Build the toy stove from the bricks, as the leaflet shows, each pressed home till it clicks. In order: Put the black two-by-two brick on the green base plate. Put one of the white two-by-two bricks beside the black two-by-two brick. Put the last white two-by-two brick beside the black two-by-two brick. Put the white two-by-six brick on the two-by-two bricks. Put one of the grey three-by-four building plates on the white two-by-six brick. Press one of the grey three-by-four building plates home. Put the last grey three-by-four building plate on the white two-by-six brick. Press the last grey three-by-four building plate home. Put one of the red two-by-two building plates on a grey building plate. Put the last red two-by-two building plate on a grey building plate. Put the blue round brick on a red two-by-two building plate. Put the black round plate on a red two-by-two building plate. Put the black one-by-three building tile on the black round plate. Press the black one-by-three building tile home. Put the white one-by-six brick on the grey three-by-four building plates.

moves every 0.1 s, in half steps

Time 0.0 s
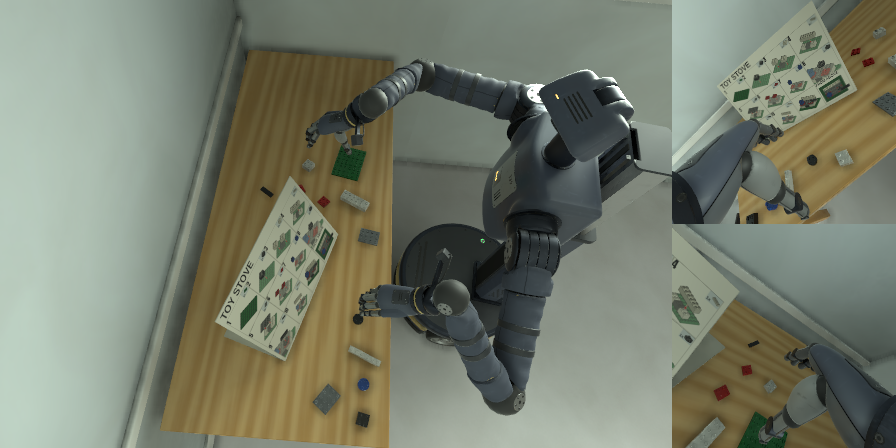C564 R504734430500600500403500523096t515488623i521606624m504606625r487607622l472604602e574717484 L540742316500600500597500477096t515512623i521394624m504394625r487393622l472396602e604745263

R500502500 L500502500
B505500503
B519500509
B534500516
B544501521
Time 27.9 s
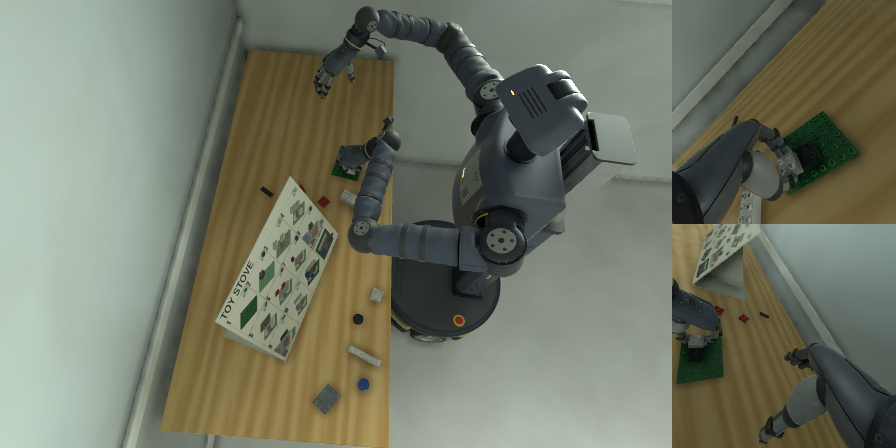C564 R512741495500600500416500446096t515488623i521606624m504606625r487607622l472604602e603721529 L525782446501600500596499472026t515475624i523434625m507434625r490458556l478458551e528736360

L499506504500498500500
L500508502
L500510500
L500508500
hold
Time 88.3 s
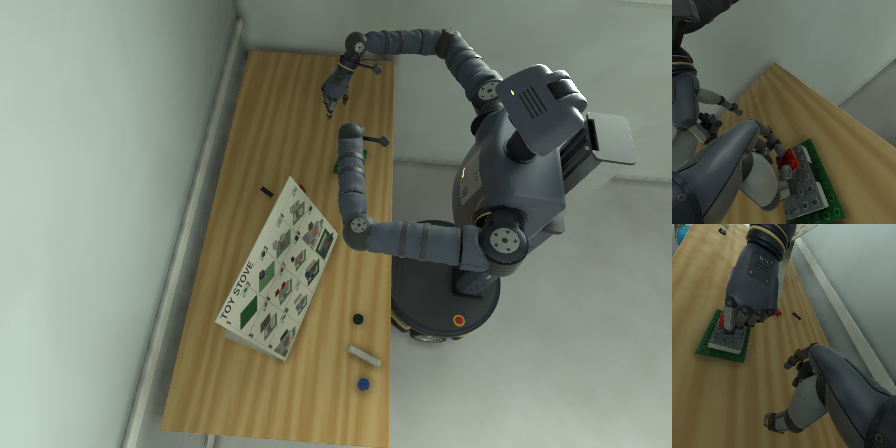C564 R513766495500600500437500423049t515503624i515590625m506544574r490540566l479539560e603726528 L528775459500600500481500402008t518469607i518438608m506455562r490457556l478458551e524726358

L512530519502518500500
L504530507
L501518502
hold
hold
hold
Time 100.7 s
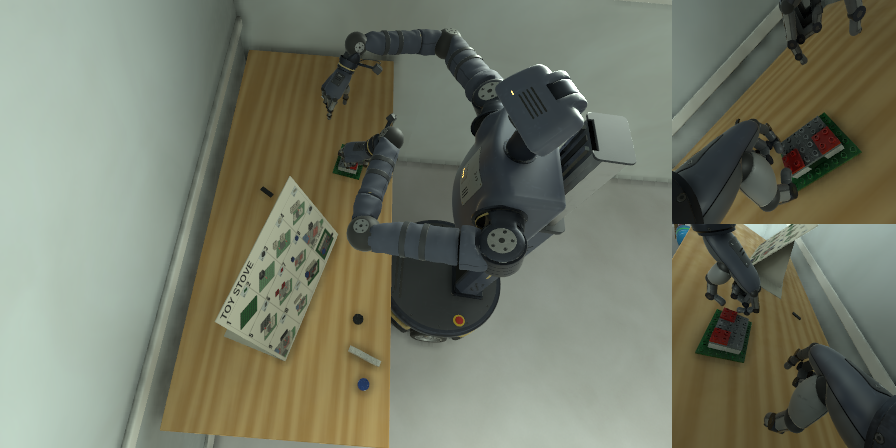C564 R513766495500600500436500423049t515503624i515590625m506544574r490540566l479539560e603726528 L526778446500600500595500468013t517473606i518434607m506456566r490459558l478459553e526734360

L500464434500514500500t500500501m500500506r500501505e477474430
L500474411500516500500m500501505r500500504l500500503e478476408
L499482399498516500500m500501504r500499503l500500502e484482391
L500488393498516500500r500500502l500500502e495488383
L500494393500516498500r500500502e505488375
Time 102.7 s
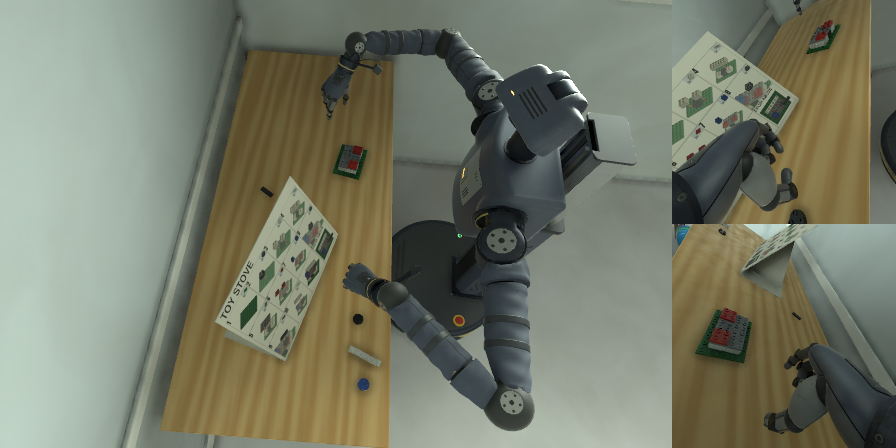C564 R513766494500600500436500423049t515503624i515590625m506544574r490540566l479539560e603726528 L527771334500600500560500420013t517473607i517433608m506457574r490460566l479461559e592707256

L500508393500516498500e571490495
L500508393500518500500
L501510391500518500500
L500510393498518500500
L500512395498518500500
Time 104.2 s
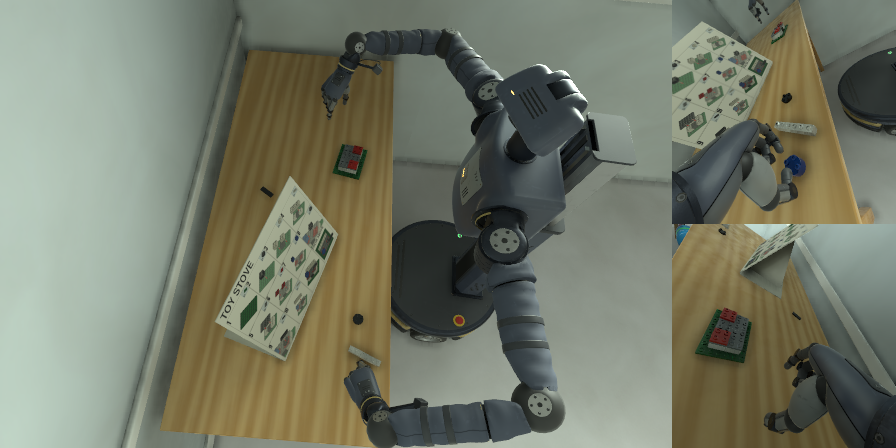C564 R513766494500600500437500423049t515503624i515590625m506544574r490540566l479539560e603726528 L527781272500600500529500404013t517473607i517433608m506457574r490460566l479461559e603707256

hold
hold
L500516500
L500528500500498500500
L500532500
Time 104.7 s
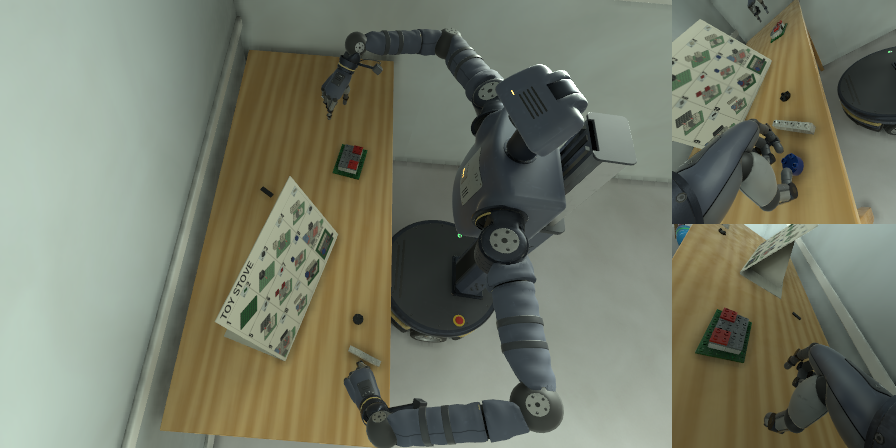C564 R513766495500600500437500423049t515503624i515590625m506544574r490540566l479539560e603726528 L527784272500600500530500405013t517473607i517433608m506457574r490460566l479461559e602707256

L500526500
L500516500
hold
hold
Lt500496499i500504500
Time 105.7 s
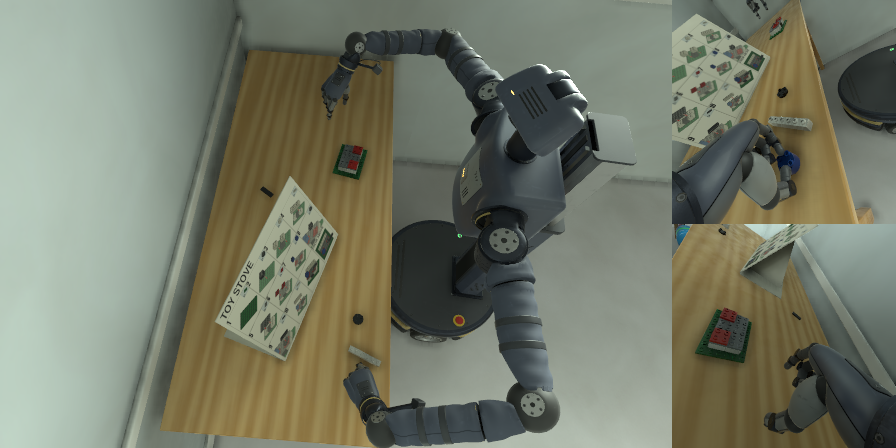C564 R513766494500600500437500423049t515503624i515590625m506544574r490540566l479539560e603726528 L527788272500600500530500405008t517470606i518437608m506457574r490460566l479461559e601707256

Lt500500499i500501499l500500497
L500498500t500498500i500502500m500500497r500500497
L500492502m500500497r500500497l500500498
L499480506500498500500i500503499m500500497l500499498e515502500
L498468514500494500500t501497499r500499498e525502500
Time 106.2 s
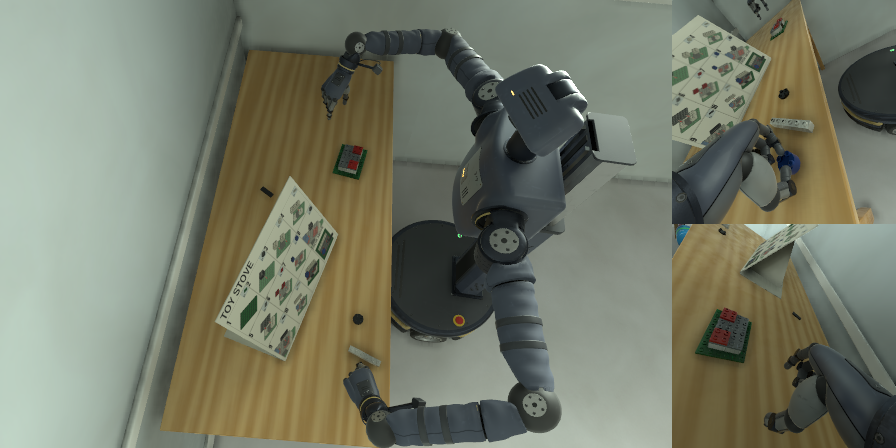C564 R513766494500600500437500423049t515503624i515590625m506544574r490540566l479539560e603726528 L527785272500600500531500405007t517470607i518438608m507456569r490460561l479461555e602707256

L500464533500488500500
L500466556500486500500
L500472581500484500500
L500478597500484500500
L500484605500484500500
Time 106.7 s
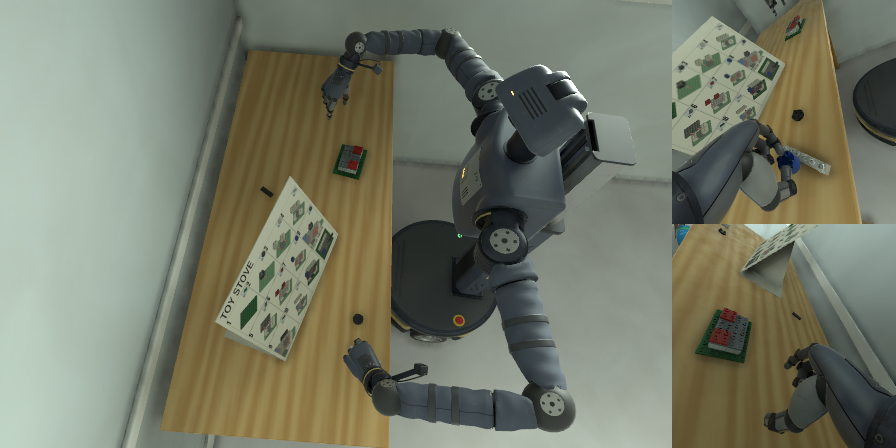C564 R513766494500600500437500423049t515503624i515590625m506544574r490540566l479539560e603726528 L527776289500600499543499410007t518469607i518438608m507457568r490459560l479460555e608705256

L501486608502484500500
L499488609502484500500t500497499i501503499m500499499l500499499
L499492609502484500500
L499494609502484500500
L500494607500484498500
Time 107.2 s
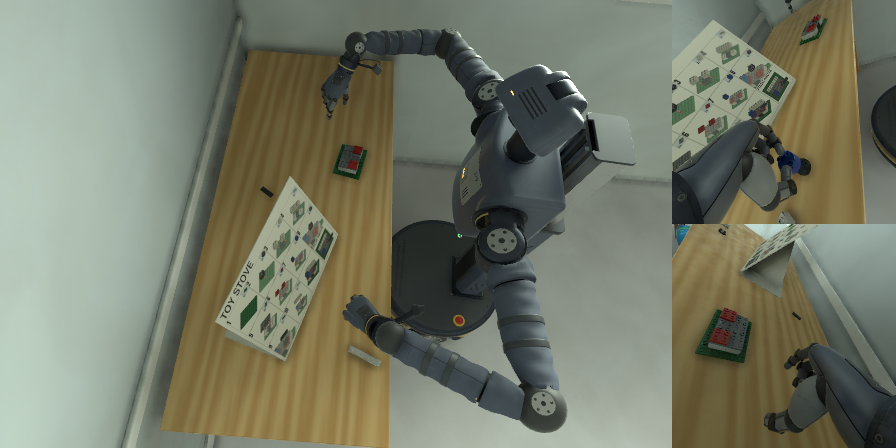C564 R513766494500600500437500423049t515503624i515590625m506544574r490540566l479539560e603726528 L527773319500600500556500417008t518469607i518438608m507456567r490459560l478459554e602705256

L501494608500482498500
L501496608502482500500
L499496609501484502500
L499496609500484500500r500499499
L500496607500482500500e380532540
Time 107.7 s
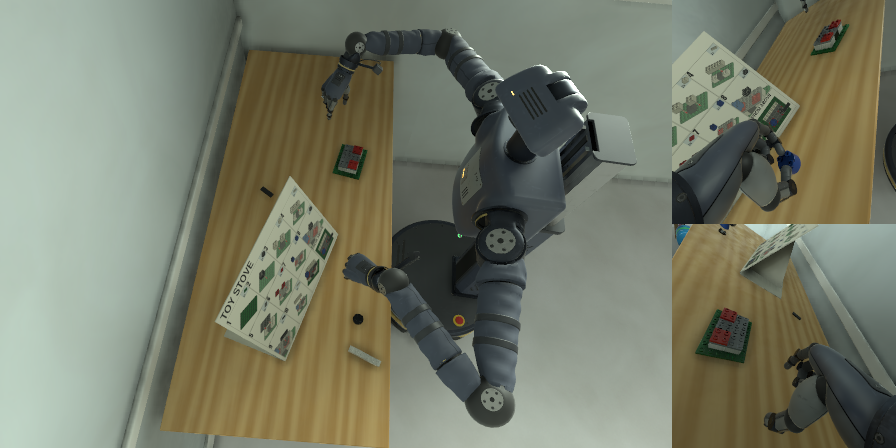C564 R513766494500600500437500423049t515503624i515590625m506544574r490540566l479539560e603726528 L527771348500600500567499426008t518469607i518438608m507456567r490458560l478459554e579713259

L498496607500482500500i500504498e375534553
L497496609500482500500t499496498m500500499r500500499l500500499e371538570
L501500610502482500500t500495498i501505498m500500498r499500498e373538592
L499498609501484502500t500494497i501506498m500500497r499499498l500499498
L500498607500484500500t500495498i501505498r500499498
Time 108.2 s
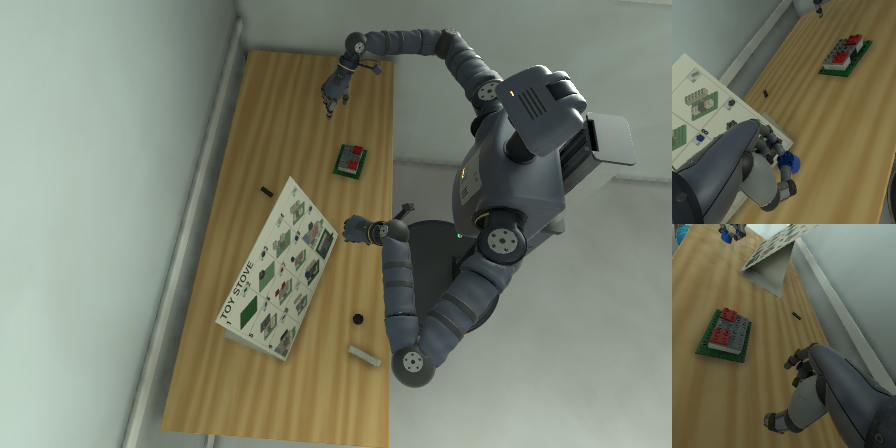C564 R513766494500600500437500423049t515503624i515590625m506544574r490540566l479539560e603726528 L526770378500600500578500438008t517469607i518438608m507455565r490458558l478459553e545723281

L501498608500484500500t500496498
L501500610500484500500t500497498i501503498
L501500610500484500500m500500501r500501501l501501501e436512638
L501500610500484500500m500500502r500501502l501501502e450506638
L500500607500484502500e465504636
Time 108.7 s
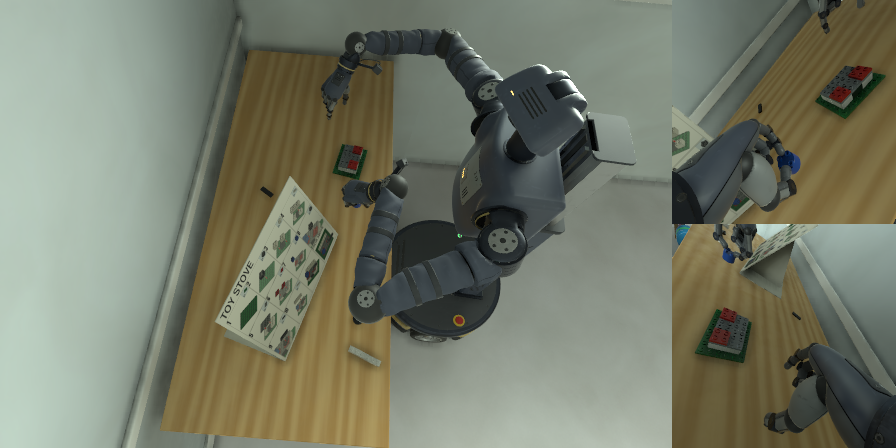C564 R513766495500600500437500423049t515503624i515590625m506544574r490540566l479539560e603726528 L526769407501600500587499450008t517469606i518437608m507456565r490458558l479459553e525729317

L500502607500484502500m500500502e479504633
L501502608502484500500e491504626
L502504606502486500500i500505498e500502620
L500508597500486500500t500496498m500500499r500500499l500500499e509500610
L501510587500484500500t500495498i501506498m500500497r500499498e515500597
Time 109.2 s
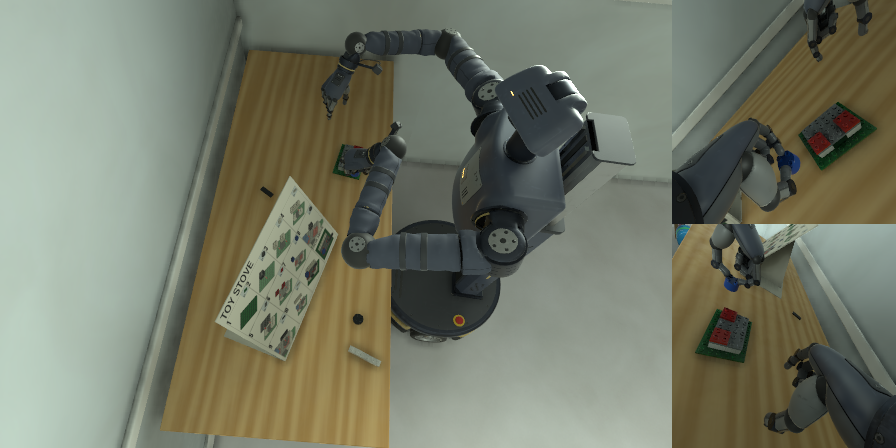C564 R513766495500600500437500423049t515503624i515590625m506544574r490540566l479539560e603726528 L526770436501600500593499463007t517469606i518437608m507456566r490458558l479459553e523730350

L501514568502486500500i501507497l500499498e512490573
L500520549501490502500t500494497e508480551
L499524529m500499499r499499499e505484530
L499526512t500494498
L500518502t500496499i501505498
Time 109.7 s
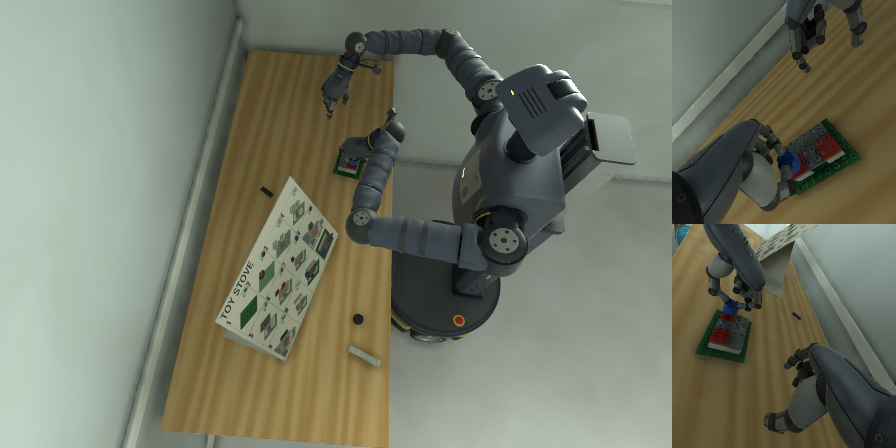C564 R513766495500600500437500423049t515503624i515590625m506544574r490540566l479539560e603726528 L526774447500600500596500471008t517469607i518438608m507455563r490457556l478458551e526728363

Lt500497499i501504498m500501501r500501501l500501501
Lm500501502r500501502
Lm500501503l501501502
hold
L499504498
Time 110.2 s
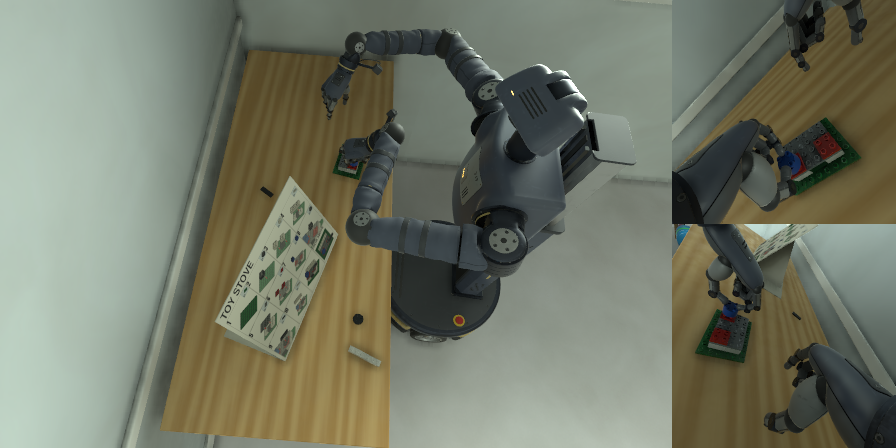C564 R513766495500600500437500423049t515503624i515590625m506544574r490540566l479539560e603726528 L526776448500600500596500471007t517469607i518438608m506456566r490458558l479459553e526729362

L499508498
L500510498
L500510498
hold
hold
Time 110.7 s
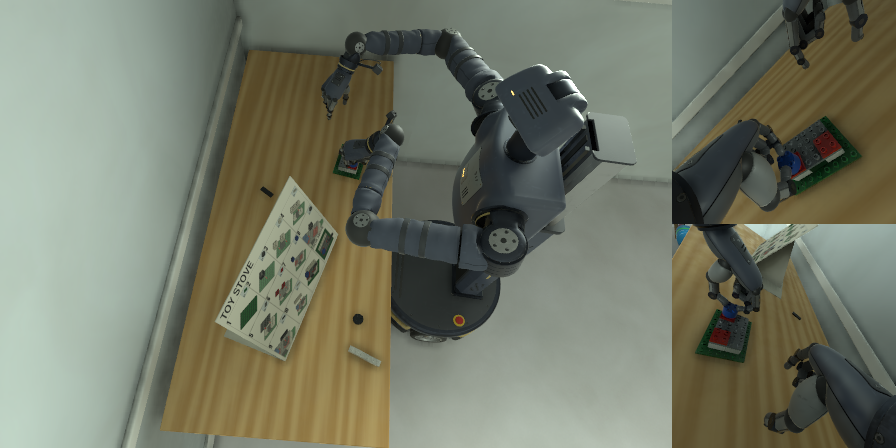C564 R513766495500600500437500423049t515503624i515590625m506544574r490540566l479539560e603726528 L526777447500600500596500471008t517469607i518438608m506456566r490458558l479459553e526730362

L500510500r500501501
L500516500t500496498
L500518500t501495498i501505498m500500499r500500499
L500520500i501506498m500500498r500499498l500499499
L500520500t501494498m500499498l500499498
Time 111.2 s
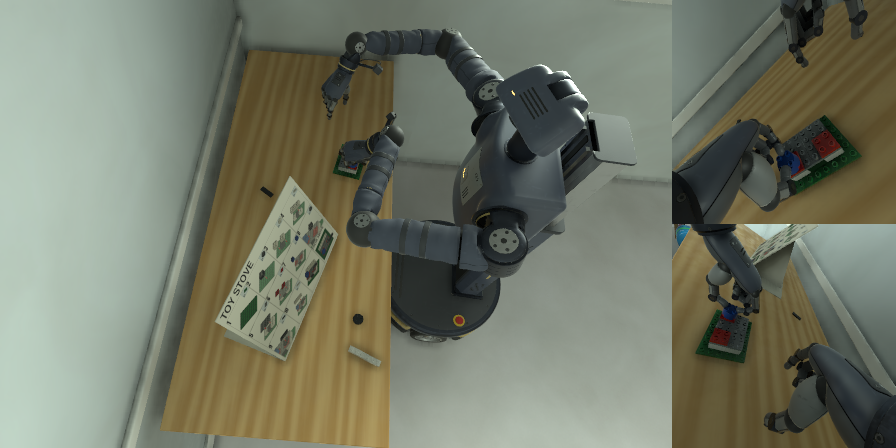C564 R513766494500600500437500423049t515503624i515590625m506544574r490540566l479539560e603726528 L526778447499600501596501471008t517469606i518438607m507456565r490458558l478459553e526730362

L500522500i501507498m500499498r500499498
Lt501493498
Li501508498m500500499l500500499
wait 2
L498516500t501497499i501504499
L498510500t500499500i500501500
L500506500t500502500i500499500
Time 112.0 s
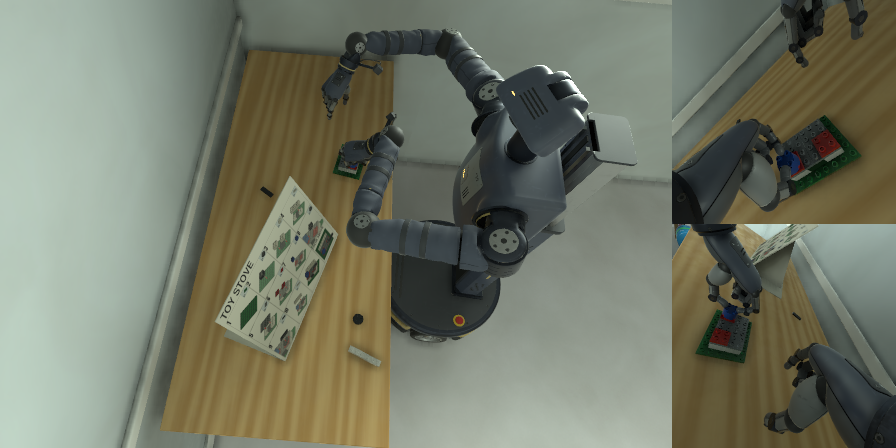C564 R513766494500600500437500423049t515503624i515590625m506544574r490540566l479539560e603726528 L526778447500600501596501471008t517469606i518437607m507455563r490457556l478458551e526731362

L500502500t500504501i500497500
L500496500
L500488498t500502500
L499474496500506500500i500498500m500501503r500501502l501501502
L499462487500512500500m500501507r500503504l501502505
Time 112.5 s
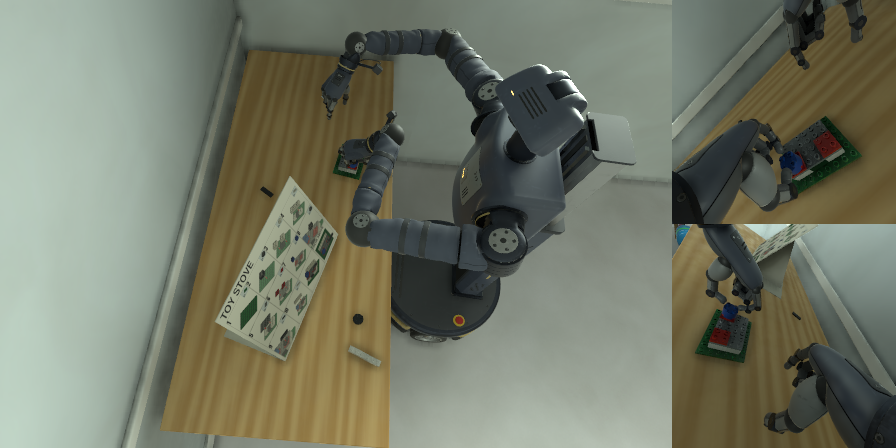C564 R513766495500600500436500423049t515503624i515590625m506544574r490540566l479539560e603726528 L526775447500600500595500469013t517473606i518434607m507455564r490458557l478459551e526729361

L501458465500520500500i499499500m500502507r500502506l500501504e479466451
L501462440500528500500m500500506r500501505
L498470417500532500500m500500504r500500504l500500502
L498480402500532500500i500500501
L499490397499532498500m500500502r500500502
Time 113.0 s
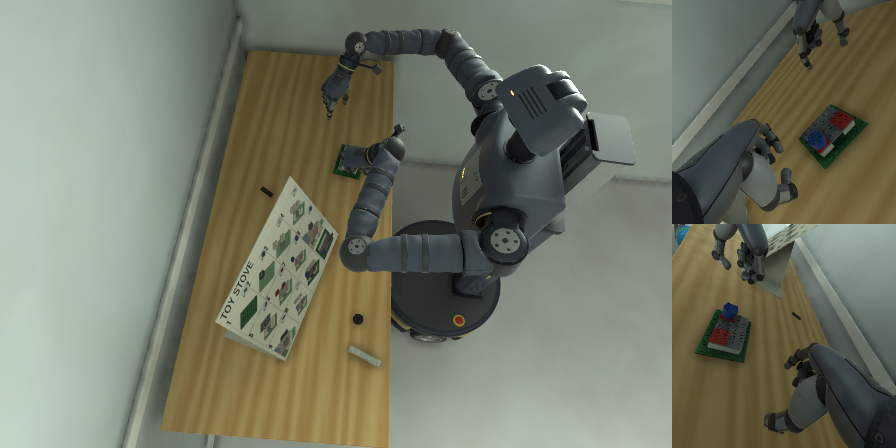C564 R513766495500600500437500423049t515503624i515590625m506544574r490540566l479539560e603726528 L526766430499600500585501447013t517473606i517433607m507457573r490460564l478460557e521723339

L500496395499532498500r500500502l500500502e510484364
L500500395500532500500e523484359
L500502395500532500500e538484361
L500502395500532498500l501500501e553486365
L499504397499532498500e564484372
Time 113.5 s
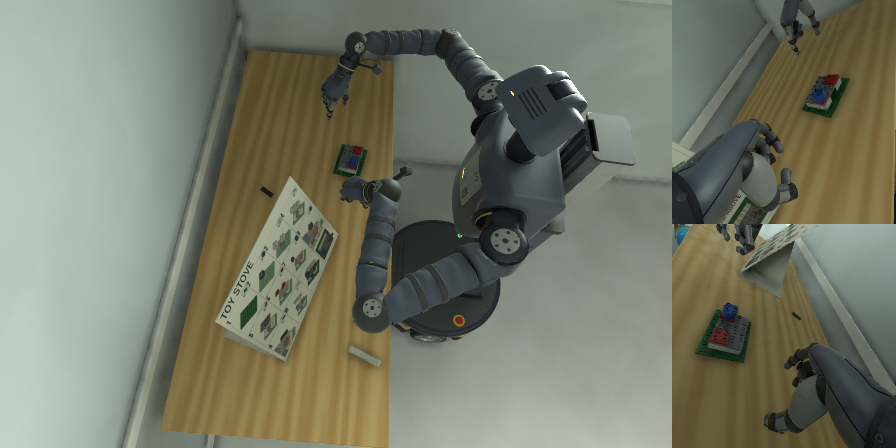C564 R513766494500600500436500423049t515503624i515590625m506544574r490540566l479539560e603726528 L526765401500600500565500424013t517473606i517433608m507457574r490460566l478460559e529720302

L499506397498532500500e575478377
L500508395500532500500l500501501e587474384
L498508394500532500500
L498508396500532500500
L499510397499532498500
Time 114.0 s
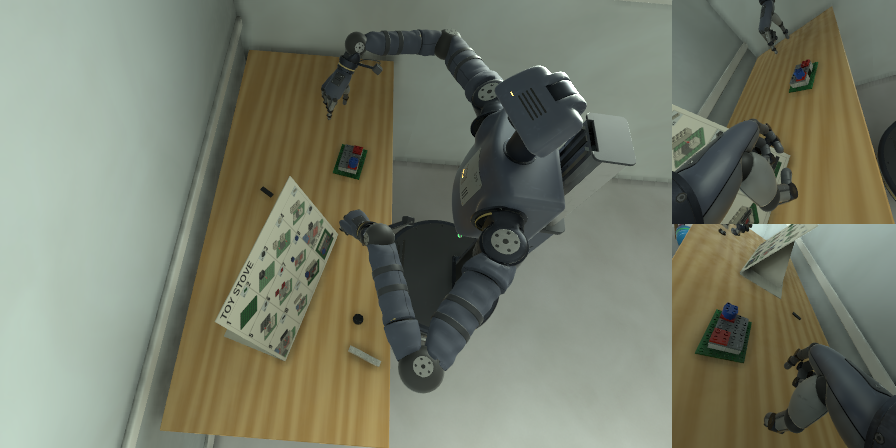C564 R513766494500600500437500423049t515503624i515590625m506544574r490540566l479539560e603726528 L526766373499600500539501408013t517473606i517433608m507457574r490460566l478461560e553715272

L499512397499532498500
L498512396500532500500
L498514396500532500500
L499518397498534500500
L499520397498534500500
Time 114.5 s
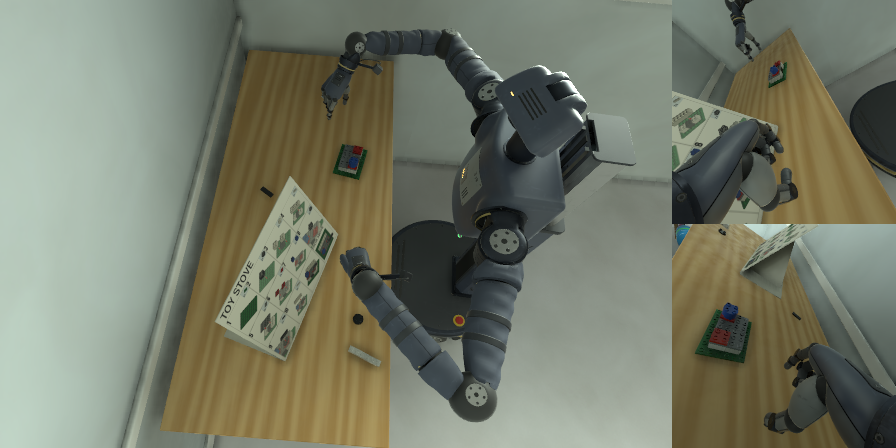C564 R513766494500600500436500423049t515503624i515590625m506544574r490540566l479539560e603726528 L525769345500600500511500401013t517473606i517433608m507457574r490460566l478461560e576712260

L499526399498534500500
L500532403500534500500
L499542413500532500500
L500550428498532500500
L499554454498526500500
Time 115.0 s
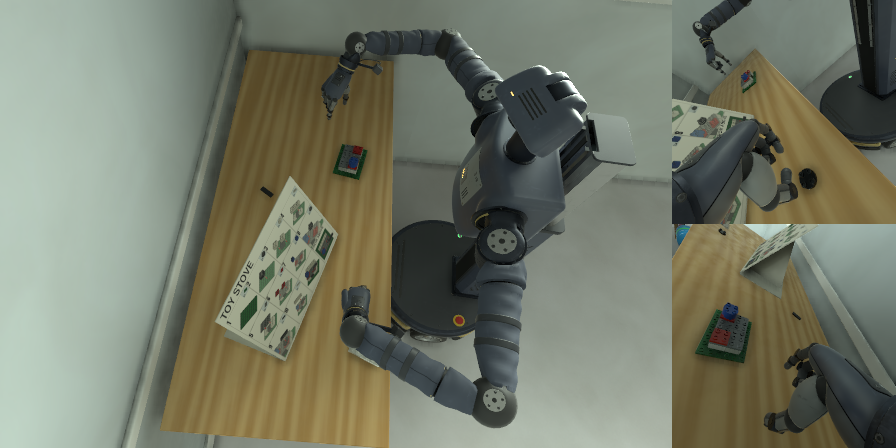C564 R513766494500600500437500423049t515503624i515590625m506544574r490540566l479539560e603726528 L526778320500600500481500402013t517473606i517433608m507457574r490460566l478461560e583712258

L499550479498520500500
L500532494
hold
hold
L500502500
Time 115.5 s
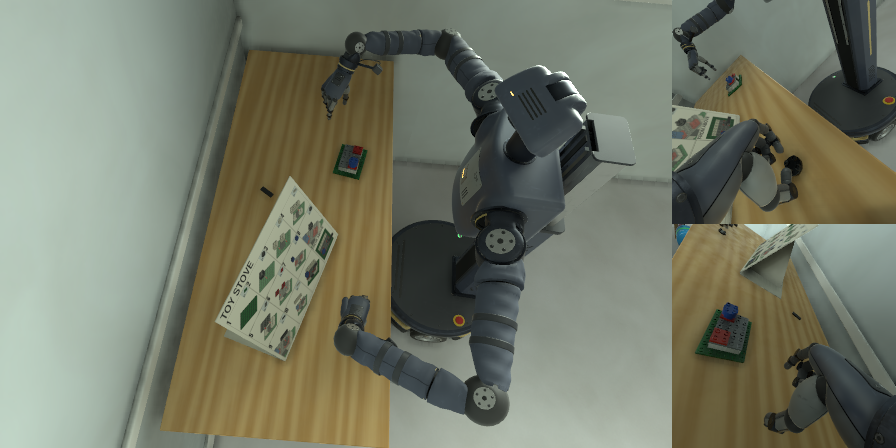C564 R513766494500600500437500423049t515503624i515590625m506544574r490540566l479539560e603726528 L526785317500600500473500404013t517473606i517433608m507457574r490460566l478461560e580713259

L500504500
L500514500
L498526500
L499530498
L500528498
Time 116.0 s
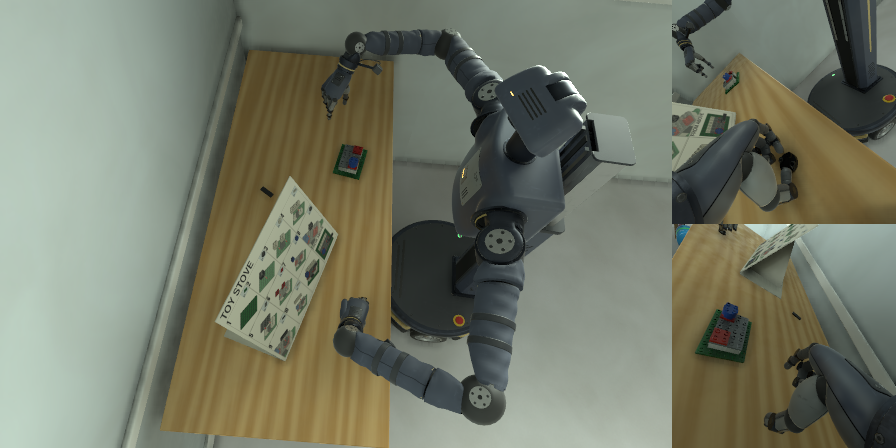C564 R513766494500600500437500423049t515503624i515590625m506544574r490540566l479539560e603726528 L525790317500600500473500404013t517473606i517433608m507457574r490460566l478461560e579714259

hold
L502506500
hold
hold
Lt500495501i500505500
hold
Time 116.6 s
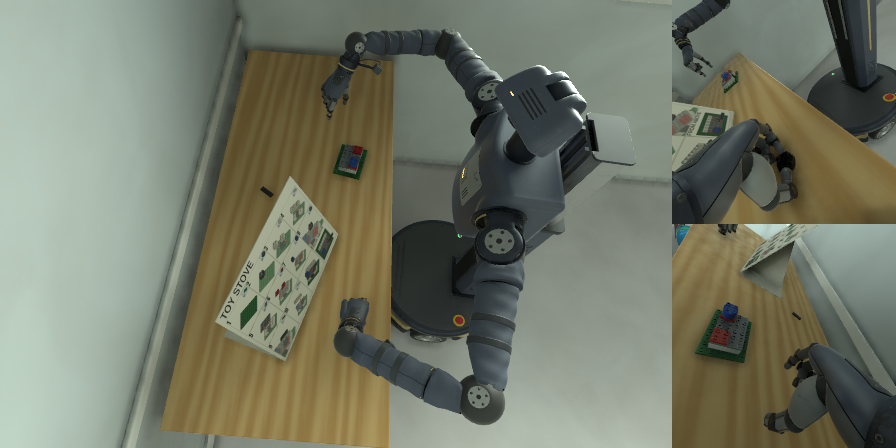C564 R513766494500600500437500423049t515503624i515590625m506544574r490540566l479539560e603726528 L525791317500600500473500404011t517472606i517434608m507457574r490460566l478461560e578714259

Li501505500
Lt500502500i500501500
Lt500500498i500503498m500500499r500500499l501500499
Lt501497497i501504497m500500497r500500497l501500497
Lt501496498i501505498
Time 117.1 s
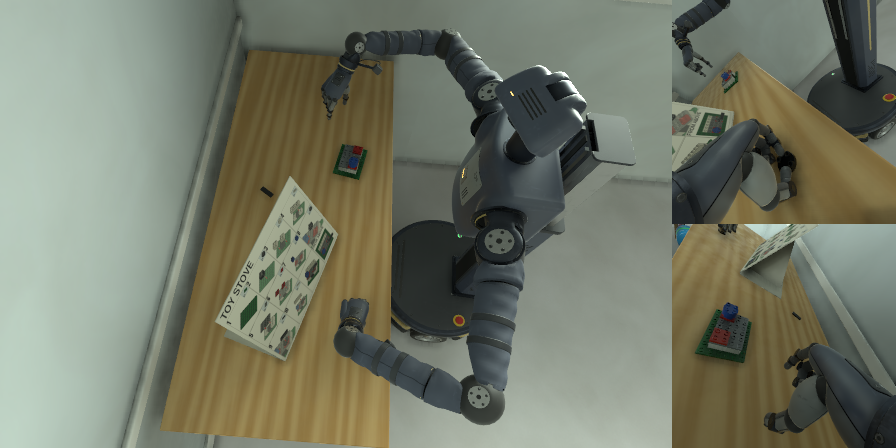C564 R513766494500600500437500423049t515503624i515590625m506544574r490540566l479539560e603726528 L525791317500600500473500404008t517470606i518438607m507457573r490460565l479461559e578714259

Lt500498499i500503499m500500497r500500497l501500497
L500500500m500500497r500500497l500500497
L500496500m500500497l500499498
L500486502m500500497r500499498
L499472504
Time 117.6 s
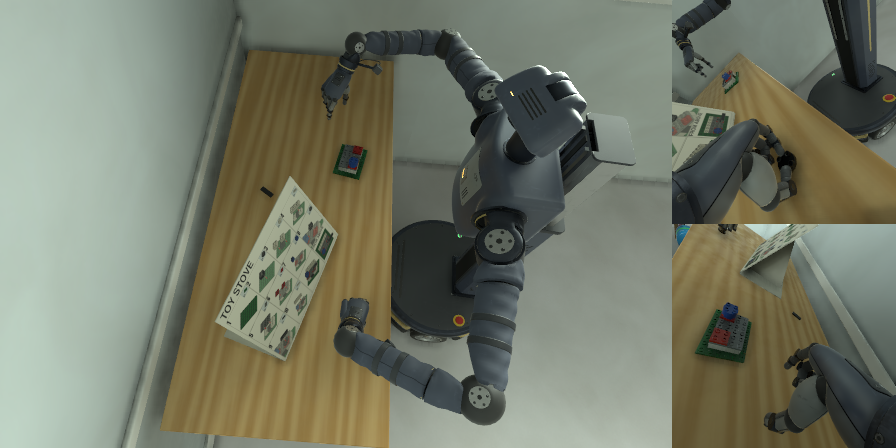C564 R513766494500600500437500423049t515503624i515590625m506544574r490540566l479539560e603726528 L525789317500600500473500404007t518470606i518438608m507457568r490460561l479460555e579714259

L500460515
L500454531
L502456556e485494502
L502462581e466498510
L502470598e455504515
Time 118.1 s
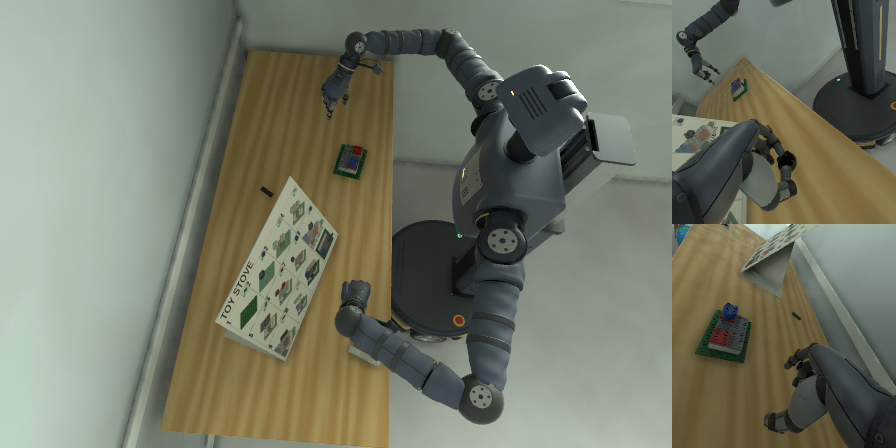C564 R513766494500600500437500423049t515503624i515590625m506544574r490540566l479539560e603726528 L526777329500600499473499404007t518470606i518438608m507457567r490459560l479460555e576713260

L504478604e443508523
L504484606e437508527
L504488606502498500500e431508536
L504492606e430506540
L504494606t500498499m500499500r500499499l500499499
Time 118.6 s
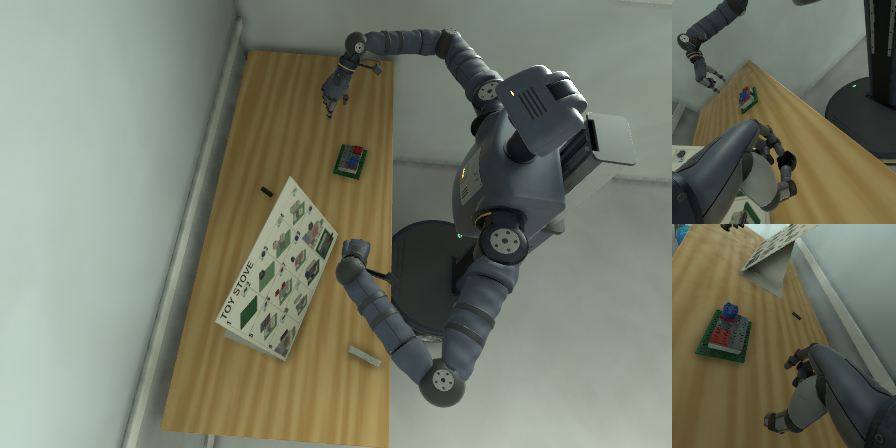C564 R513766494500600500437500423049t515503624i515590625m506544574r490540566l479539560e603726528 L527773358500600499473500404007t518470606i518438608m507457567r490459560l479460555e558715269

L504494606i501505498m500499499r500499498
L506494607t500497498m500499498l500499498
L504496606t500496498i501506498m500500497r499499498l500499498
L504498606i501506497m500500497r499499498e431500577
L504498606t500495498r500499498l500499499e436496583
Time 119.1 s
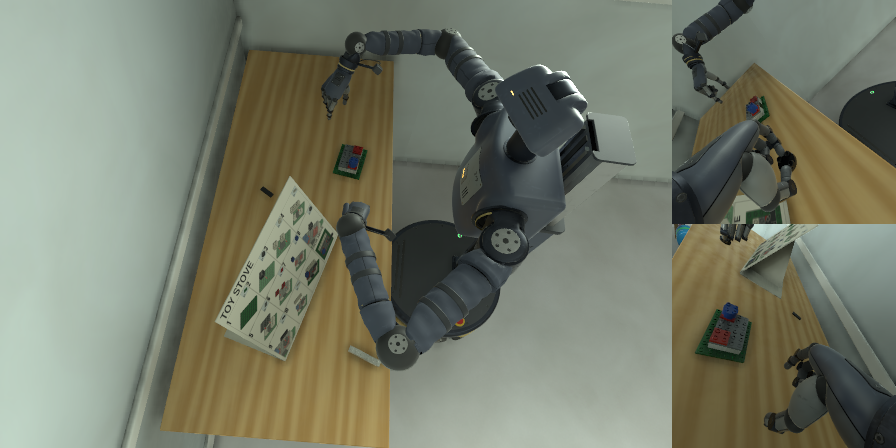C564 R513766494500600500437500423049t515503624i515590625m506544574r490540566l479539560e603726528 L528771387500600500473500404008t518470607i518438608m507456564r490458558l478458552e537718288

L504498606t500494497i502508497m500499499l500500499e440494590
L504498606500498500500
L504500604
L504498606
L504500606
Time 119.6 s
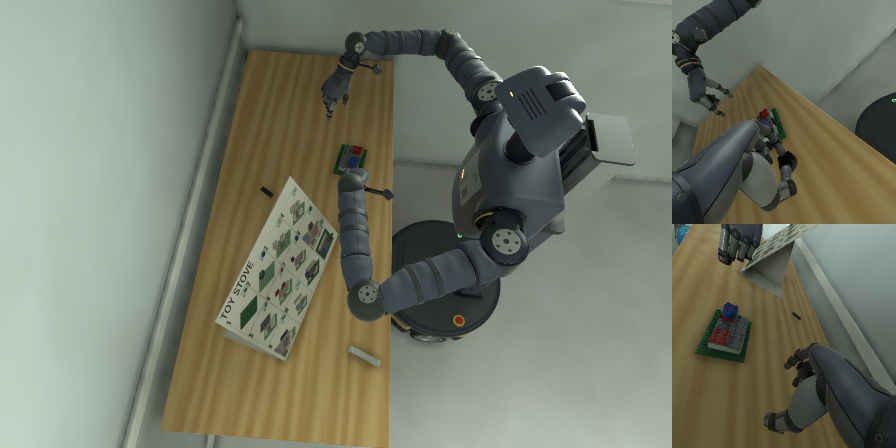C564 R513766495500600500436500423049t515503624i515590625m506544574r490540566l479539560e603726528 L529770415501600499474499403008t517470607i519438609m507455563r490457556l478458551e524718314

L504502606501498502500e478496604
L504504606e485492599
L504506606e493498601
L504508604e500504605
L503510600e506504597
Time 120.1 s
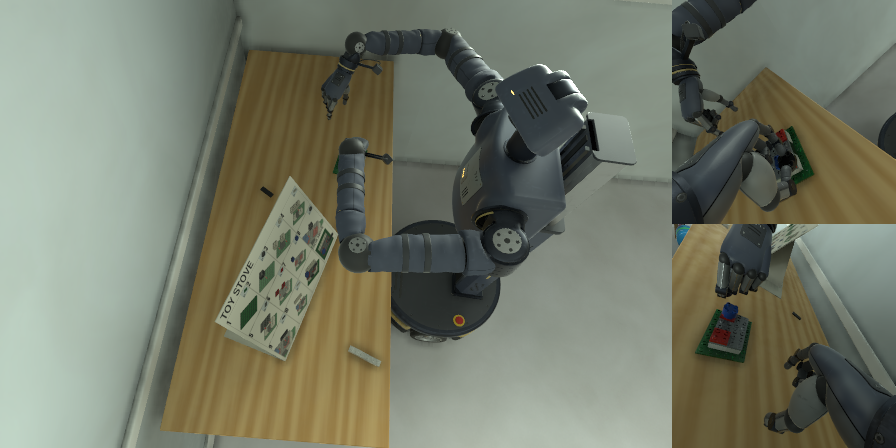C564 R513766495500600500437500423049t515503624i515590625m506544574r490540566l479539560e603726528 L530771445500600499475499403008t517470607i519438609m507455563r490457556l478458551e520718343

L502512589e511504585
L502518573502498500500
L501524554
L500528533
L498530516t500495497i500507496
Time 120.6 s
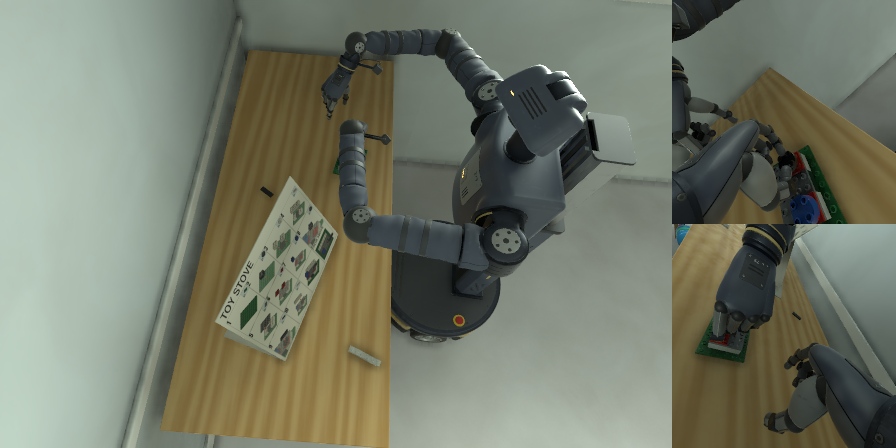C564 R513766495500600500437500423049t515503624i515590625m506544574r490540566l479539560e603726528 L531776463500600499476499403008t517470607i519438609m507455563r490457556l478458551e524722361

L499524504t500496498
Lt500498499i500504498m500500501
L500504498m500501502r500500501l501501501
Lm500501503r500501502l501501502
hold
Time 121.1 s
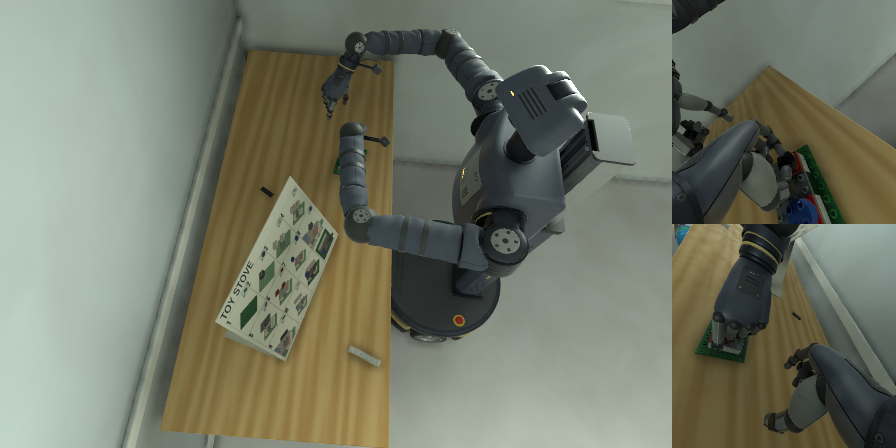C564 R513766495500600500437500423049t515503624i515590625m506544574r490540566l479539560e603726528 L531779463500600500476500403008t517470607i518438608m507455564r490457557l478459552e524723362

L500504500
L500506502500502500500
L500508502
L500510500
L500510500
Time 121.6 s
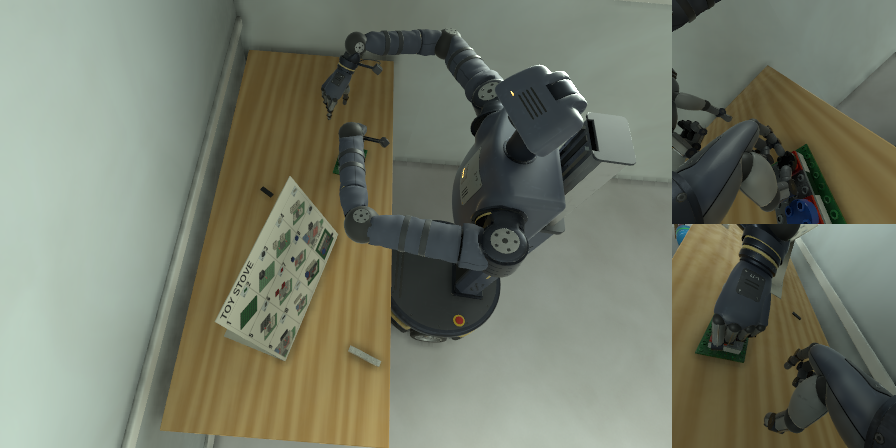C564 R513766495500600500436500423049t515503624i515590625m506544574r490540566l479539560e603726528 L530780463500600500475500403008t517470607i518438608m507456566r490458558l479459553e525724362

hold
Lt500497498i501505497m500500501r500500501l500500501
Li501504498
Li501505497
L500508500t500496498i501506497m500500499r500500499l500500499
L500512500t500495498i501507497m500500497r499499498l500499498
L500516500e503514497
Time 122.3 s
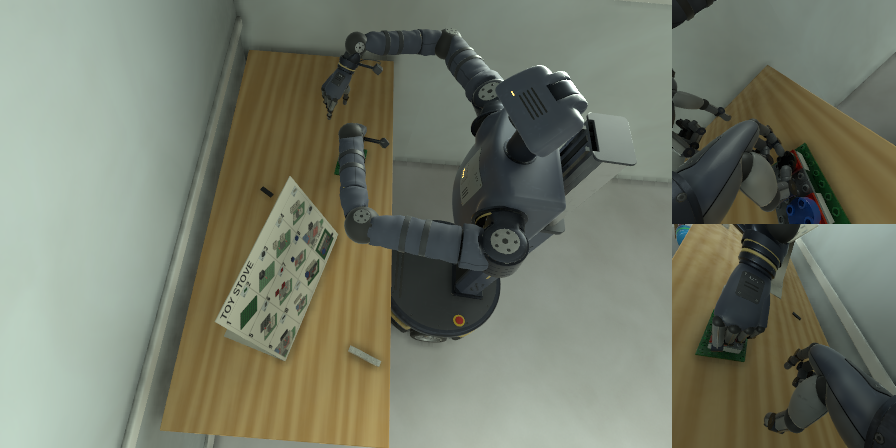C564 R513766494500600500437500423049t515503624i515590625m506544574r490540566l479539560e603726528 L530780463500600500475500403008t517470607i518438608m507456565r490458558l478459552e525725362

L500522500t500494498i501508497r500499498l500499498e505522497
L500524500m500499499e505520497
L500522498m500499499e503514497
L500522498r500500499
hold
hold
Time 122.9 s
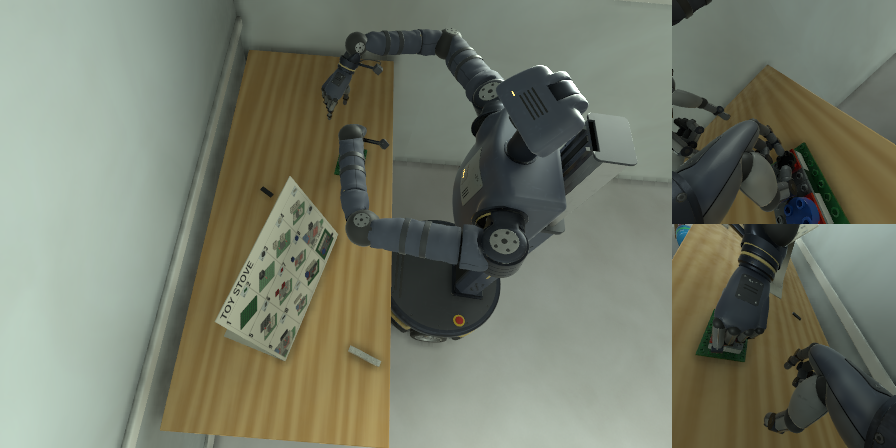C564 R513766494500600500437500423049t515503624i515590625m506544574r490540566l479539560e603726528 L530781464500600501475501403008t517470606i518438607m507455563r490457556l478458551e525728362

Rt501503497i500493490 L500516498t500497499i500504499
Rt502510489i501488482 L500512498t500501500i500501500
Rt501511483i501490484 L500506500t500502500i500499500
R499502498t500509486i501491492 L500502498t500503501i500497500
R487504484t500510493i501490499 L500496498t500504501i500496500
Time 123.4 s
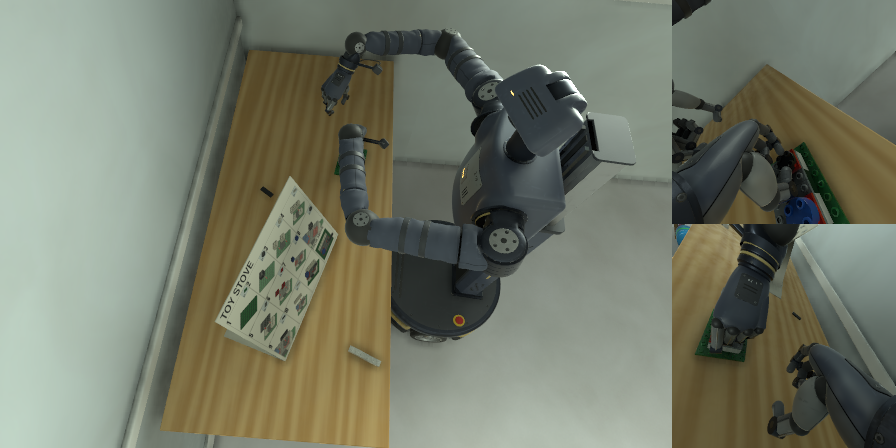C564 R512766494500600500436500423027t516517608i516574608m506544574r490540566l479539560e603726528 L531781463500600500475500403011t517472607i518436607m507455563r490457556l478458551e525728362

R475508469t500510498i501490500 L500488498
R462512453t501510499i501495500 L500474500
R455514441t500499499i500499499 L499460496t500500499i500499500m500501502r500501502l500501501
R445514430t500498499i500497499m500500498r500500498l500500498 L502446486m500501505r500501504
R441516425t501500500i500498500m500500501r499500500l499500500 L504440470m500502507l501502505
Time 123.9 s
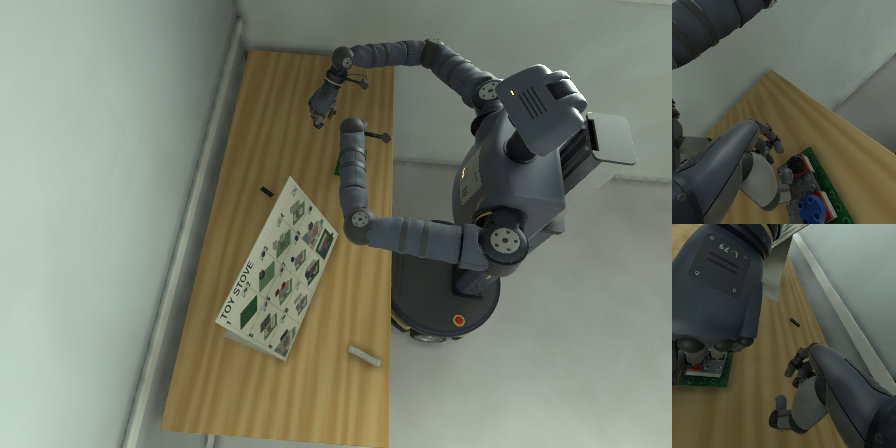C564 R500769479500600500437500423016t517524606i517566607m506544573r490540565l479539559e590731523 L531771461500600500475500403014t518474606i518434607m507456567r490458559l478459552e524724360

R438518420t500503501m500500501l500500501 L506450444m500501507r500501506l501501503e481462444
R438518420t500504501m500500501r500500501l500500501 L508464420m500500505l501501505
R438516420502498500500t500501500i500498500e428506451 L509480407m500500503r500501505l500501504
R438518420t500503498i500496498m500500498r500500498l500500498e429504445 L511494402m500500502r500500502l500501504
R437518422t500501499i500499500m500500499r500500499l501500500e432502441 L511502402r500500502
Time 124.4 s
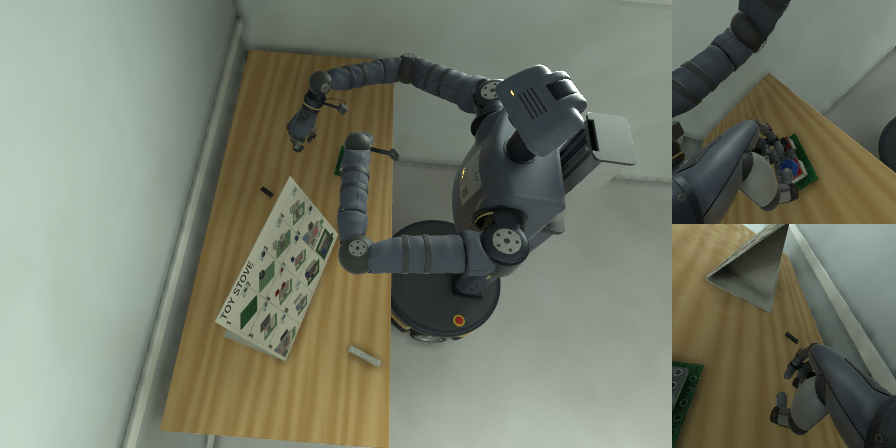C564 R483773458501600500437501422010t517528606i518563607m506543573r490540565l478539559e570735510 L533763439499600500475500403013t518474606i518434607m507457574r490459565l478461559e520718339

R437520422500500502500t500501500i499502501m500500501r500500501 L511506402
R437518422r500500501 L513508402
R438520420i500501500m500500501 L513510402
R438522420 L511510408
R439524423 L509510416
